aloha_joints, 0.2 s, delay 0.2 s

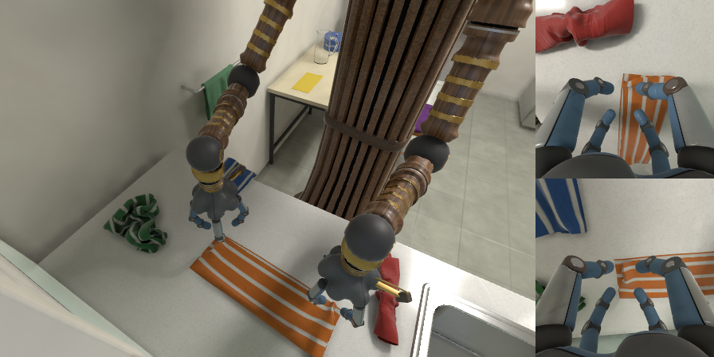R joints 30 30 -60 88 26 -102 -13, 673 -128 1006, 0 0 -100, 71 71 1, 60, tips 0 -40 179, 40 0 179, 0 40 179, -39 0 179. L joints 12 15 -14 94 3 -109 -125, 643 248 1003, 0 1 -100, 61 80 1, 60, tips 0 40 179, 40 0 179, 0 -40 179, -40 0 179. Torso joints 636. Camera 936 250 1701, -53 -40 -75, -61 79 0
[0.206, 0.262, -0.242, 1.649, 0.059, -1.897, -2.174, 0.31, 0.000, 0.040, 0.179, 0.040, 0.000, 0.179, 0.000, -0.040, 0.179, -0.040, 0.000, 0.179, 0.524, 0.529, -1.044, 1.528, 0.462, -1.780, -0.226, 0.31, 0.000, -0.040, 0.179, 0.040, 0.000, 0.179, 0.000, 0.040, 0.179, -0.039, 0.000, 0.179, 0.636]

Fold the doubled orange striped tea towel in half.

[0.203, 0.265, -0.240, 1.652, 0.060, -1.905, -2.155, 0.32, 0.000, 0.043, 0.179, 0.042, 0.000, 0.179, 0.000, -0.042, 0.179, -0.043, 0.000, 0.179, 0.520, 0.535, -1.042, 1.525, 0.467, -1.784, -0.232, 0.32, 0.000, -0.042, 0.179, 0.042, 0.000, 0.179, 0.000, 0.042, 0.179, -0.042, 0.000, 0.179, 0.636]
